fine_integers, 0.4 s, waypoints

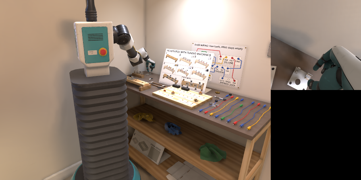R 515 -618 46, 0 0 -100, 19 -98 0, 12, tips 15 27 125, 15 66 126, 7 43 74, -10 40 66, -21 39 60. Base. Camera -1156 157 510, 88 -32 -35, -35 -94 -2
51483,-61825,4588,31263,2999,5,1243,1476,2731,12481,1526,6601,12554,661,4347,7441,-961,3987,6562,-2149,3918,5957,0,0,0

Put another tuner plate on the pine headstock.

51521,-61930,1834,31276,3382,104,1261,1487,2711,12484,1517,6611,12552,654,4410,7363,-981,4030,6518,-2111,3949,5871,0,-2,1
